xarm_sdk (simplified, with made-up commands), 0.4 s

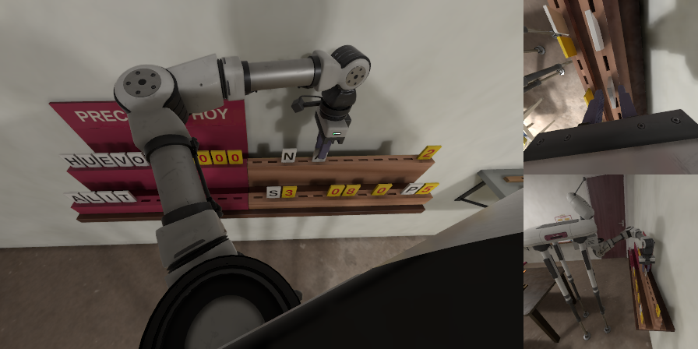R 542 -340 1024, -1 0 -100, 93 -37 -1, 26. Base. Head -23 52. Camera 239 -29 1426, 56 -24 -79, -39 -92 0
arm.set_servo_cartesian([542.1, -340.2, 1023.7, -179.3, 0.1, 68.6])
arm.set_gripper_position(202)
base.move(0.0, 0.0, 0.0)
head.move(-22.9, 52.2)

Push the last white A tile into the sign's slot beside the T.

arm.set_servo_cartesian([542.3, -340.3, 1010.9, -179.4, 0.2, 68.5])
base.move(-0.1, -0.1, 0.0)
head.move(-22.8, 52.2)
